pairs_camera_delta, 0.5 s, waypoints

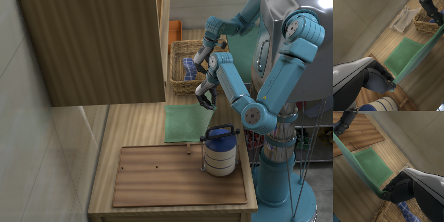R 186 -172 1834, 39 69 61, -91 37 16, 0, tips 16 39 125, 22 51 126, 5 48 125. L 181 -24 1652, 39 75 54, 91 -21 -36, 0, tips 16 -38 125, 22 -52 126, 3 -48 126. Base. Camera 1221, -7 -77 -63

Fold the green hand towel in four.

R: position x=+43 y=-5 z=-3 rotation rx=+0.1 ry=-0.4 rz=+0.5 thumb thumb_x=+5 thumb_y=+41 thumb_z=-23 index index_x=-4 index_y=-28 index_z=-15 middle middle_x=+0 middle_y=-11 middle_z=-7 | L: position x=+43 y=-3 z=-4 rotation rx=+0.1 ry=-0.5 rz=+0.6 thumb thumb_x=+4 thumb_y=-41 thumb_z=-23 index index_x=-3 index_y=+26 index_z=-14 middle middle_x=+2 middle_y=+14 middle_z=-9 | base forward=+0 left=+0 turn_left=+0.0
